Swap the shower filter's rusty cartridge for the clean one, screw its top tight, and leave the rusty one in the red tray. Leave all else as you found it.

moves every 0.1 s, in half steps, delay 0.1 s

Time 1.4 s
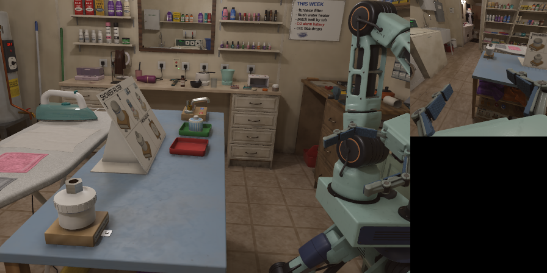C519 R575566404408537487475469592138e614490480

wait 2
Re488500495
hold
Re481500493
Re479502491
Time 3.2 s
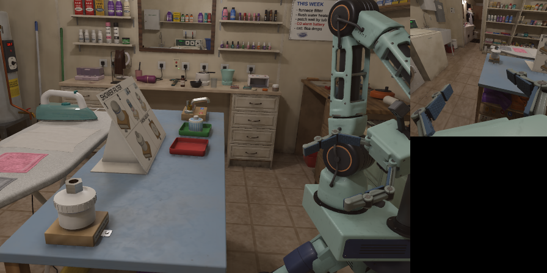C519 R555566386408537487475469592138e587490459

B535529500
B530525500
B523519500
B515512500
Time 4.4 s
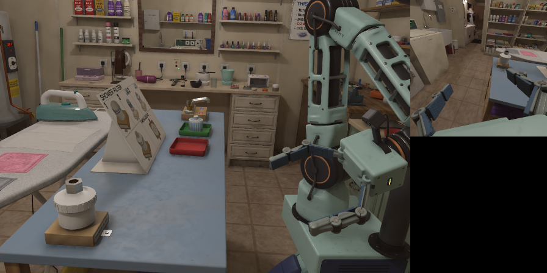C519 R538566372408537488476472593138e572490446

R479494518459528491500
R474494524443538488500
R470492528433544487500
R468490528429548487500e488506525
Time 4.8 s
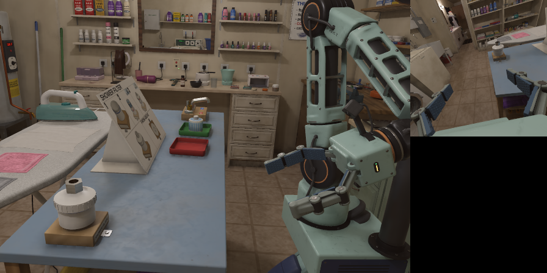C519 R532565376409542497502512599138e571491451

R468490526427552491500e489506521
R466492526427554493500e497504518
R464490529428554497500e503502516
R464490527430554503500e507500510
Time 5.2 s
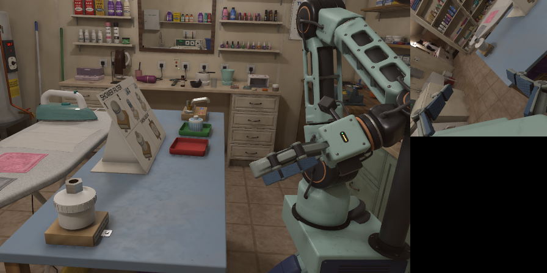C519 R525562382413549508540560569138e570492455

R464492525432556505500e510500501
R464492523434556509500e512498497
R462492523435556513500
R461492521437556514500
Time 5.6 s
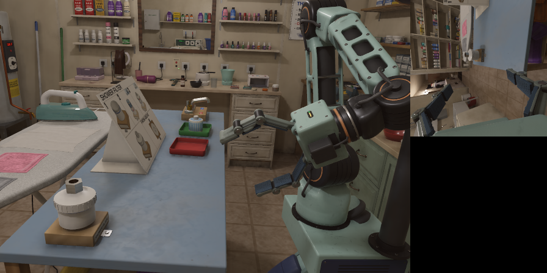C519 R516561388416550520553584509138e572492455

R459494521439556516500
R457494519439556520500
R455496519439558522500
R453496517440558524500
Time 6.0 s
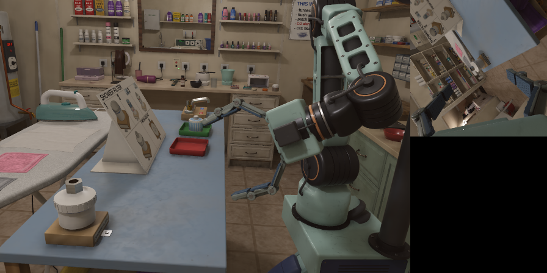C519 R507559392420551533531581449138e576490449

R449498516444558528500
R447498516444558530500
R445500516444560532500
R443502518444560532500
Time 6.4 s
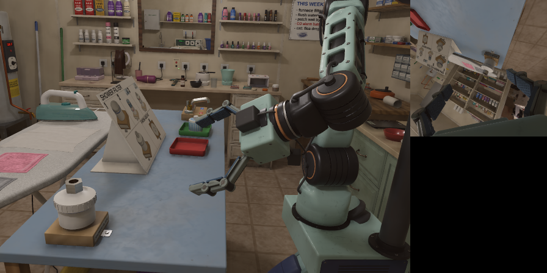C519 R495559396428551547482552416138e578489437

R441504512446558534500
R439504514448560534500
R437506512450560534500
R435508513450560534500e488514421
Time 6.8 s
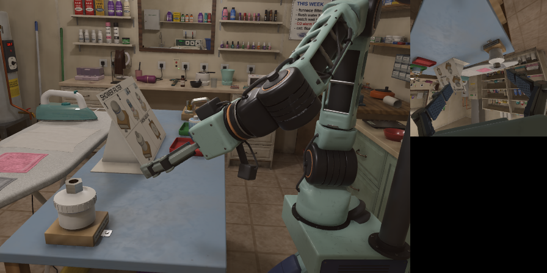C519 R482560399439555558435508424138e576491422

R435512511452560533500e482520419
R436512508454560533500e472524422
R433514513456562529500
R431516511456560527500
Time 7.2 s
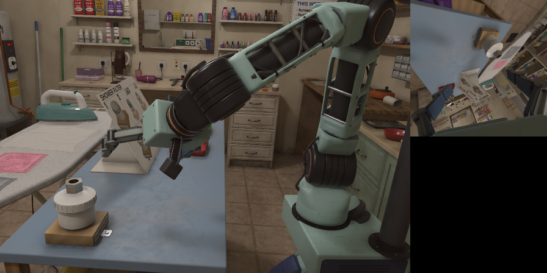C519 R467563402455563563411469468138e570496403

R432518509458560525500
R433520511456560523500
R435522511455558517500
R437522512455558513500
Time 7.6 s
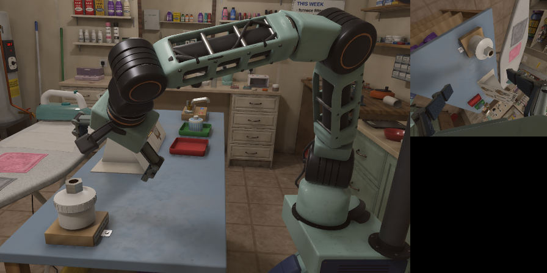C519 R452567404473577557416452524138e553506393

R439526512453556509500
R439528512450554506500
R443526514450550502500
R449524512452546497500
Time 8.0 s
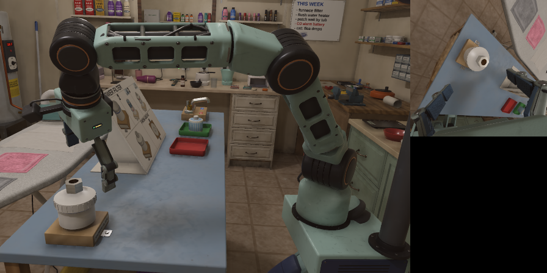C519 R438573407490593534438467572138e532515398

R453522511452542495500
R457522511456536495500
R470516508466526494500
R482508503476516496500
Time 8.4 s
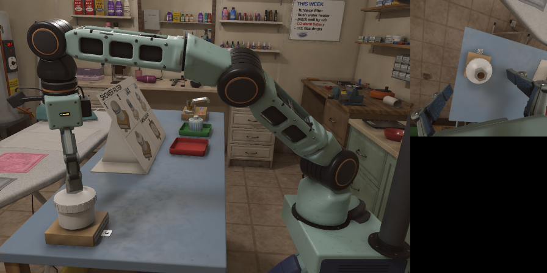C519 R429577409499600505461495592138e516524411

R492504501488508499500
hold
hold
hold
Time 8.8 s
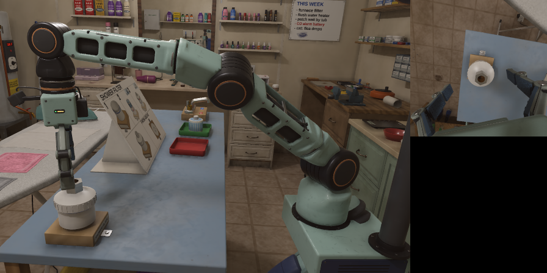C519 R428578409500600500465500593138e514525413

R500504502500504500470
R500510504500510500500
R502518506500518500500
R504526506500524500500
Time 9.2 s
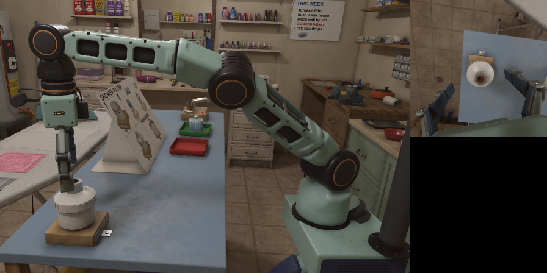C519 R428580410500600500472500596117e515524412

R506532506500526500500
R504538506500524500500
R502542504500516500500
R500540502
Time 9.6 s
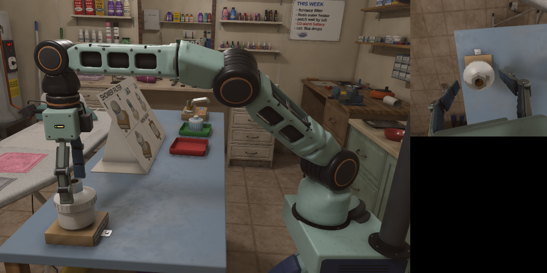C519 R429588411501600500489500599108e517523410

R500528500502502502500
R500516500
R502506500500500500500
hold
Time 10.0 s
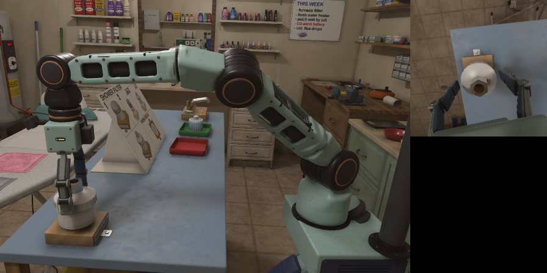C519 R430593411500600500489500599108e517523409

hold
R500498500500500500460
R500500500500500500460
R500500500500500500460
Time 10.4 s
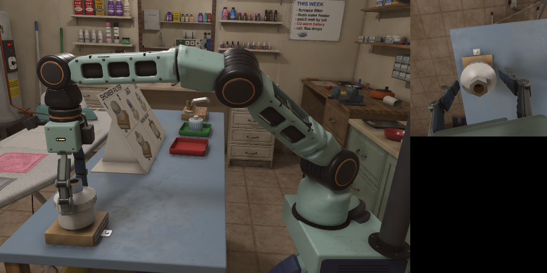C519 R430593411500600500490500599100e517523409

R500500500500500500460
R500500500500500500460
R500500500500500500490
R500500500500500500490
R500500500500500500490
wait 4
R498500500500456500500
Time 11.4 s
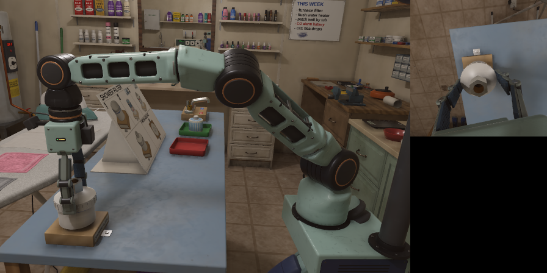C519 R430593411500600500489500599088e517523409

R498500500500412500500
R498498500500392500500
R500498500500394500500
R500498500500396500500
